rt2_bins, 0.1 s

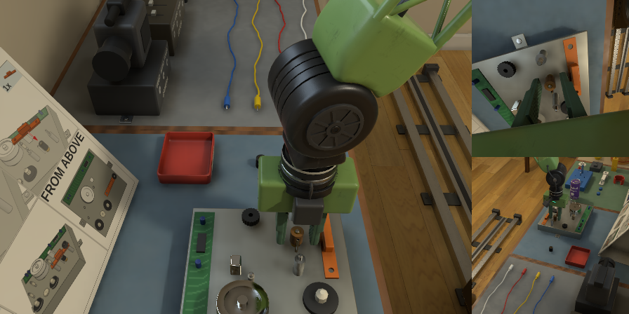R 784 142 47, 0 0 -100, -100 0 0, 34. Base. Camera 851 473 540, 3 -70 -71, -100 -3 -1

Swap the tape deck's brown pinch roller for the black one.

0 128 128 128 128 128 128 255 128 128 128
